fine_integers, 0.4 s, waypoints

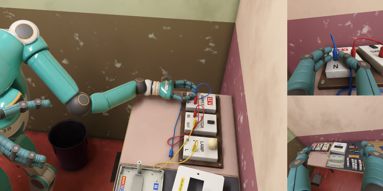R 499 -187 452, 78 53 -34, 50 -85 -17, 126, tips 0 -75 146, 12 74 147, -12 74 147. L 660 505 57, 95 30 -2, 29 -95 -14, 14, tips 0 16 145, 12 -15 146, -12 -15 146. Base. Camera 905 -521 998, -31 66 -68, 91 42 0
49938,-18699,45197,-22216,-4608,-14652,12610,0,-7489,14558,1152,7364,14674,-1152,7364,14674,65997,50544,5720,-20419,-1685,-19577,1405,0,1599,14531,1152,-1523,14644,-1152,-1510,14645,0,0,0

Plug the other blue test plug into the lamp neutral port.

49952,-18694,45137,-22222,-4606,-14641,12610,0,-7487,14560,1151,7360,14675,-1151,7360,14675,63866,49686,6551,-20773,-1836,-19532,1802,0,1799,14531,1151,-1684,14655,-1152,-1697,14649,-3,-2,1
